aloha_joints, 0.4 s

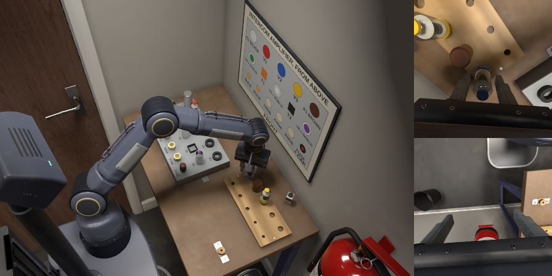R joints -19 -7 -18 108 -22 80 4, 330 -300 222, 0 0 -100, -3 100 0, 110. L joints -14 50 -11 68 -13 66 59, 590 154 61, 0 1 -100, -73 69 0, 45. Torso joints 495. Camera 166 -464 1224, 23 56 -80, 92 -39 0
[-0.252, 0.866, -0.191, 1.190, -0.228, 1.145, 1.035, 0.41, -0.340, -0.128, -0.317, 1.876, -0.391, 1.402, 0.066, 1.00, 0.495]

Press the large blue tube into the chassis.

[-0.252, 0.868, -0.191, 1.189, -0.228, 1.145, 1.035, 0.04, -0.340, -0.127, -0.318, 1.876, -0.391, 1.402, 0.065, 1.00, 0.495]
